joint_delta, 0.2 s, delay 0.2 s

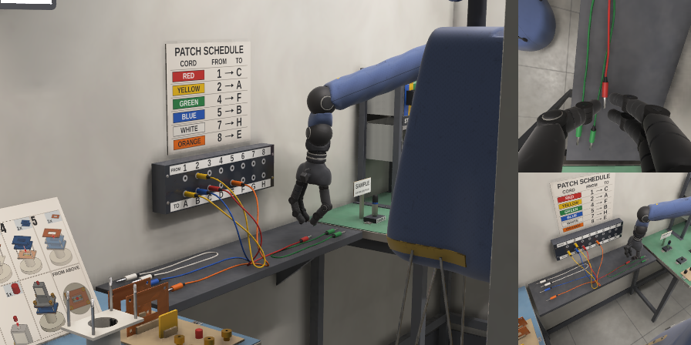R joints 106 55 -121 112 -66 -5 139, 713 -373 895, 12 0 -99, 99 10 12, 11, tips 0 -17 177, 15 16 178, -15 16 178. Torso joints 723. Base. Camera -635 1636 1481, 60 -78 -18, -79 -61 0

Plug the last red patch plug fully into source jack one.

R464452490438504549481489t500508497i500493498m500494498 T501 B500500500
